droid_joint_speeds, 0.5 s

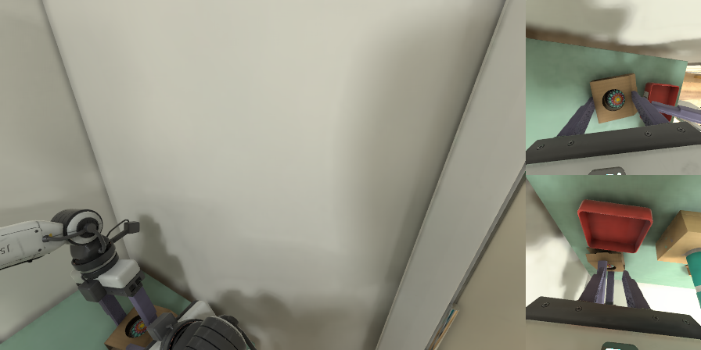R joints 22 -4 -49 104 8 -72 9, 466 155 80, 53 54 -65, -72 70 0, 43. L joints 87 35 -107 71 -72 70 5, 530 197 34, -11 -21 -97, -44 -87 23, 85. Torso joints 373. Base. Camera 160 -15 570, 87 -15 -47, -16 -99 0

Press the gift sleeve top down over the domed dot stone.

[0.01, -0.04, -0.02, -0.25, -0.01, 0.25, -0.02, 1.00, 0.00, 0.00, 0.00, 0.00, 0.00, 0.00, 0.00, 0.37, 0.000, 0.000, 0.000, 0.000]
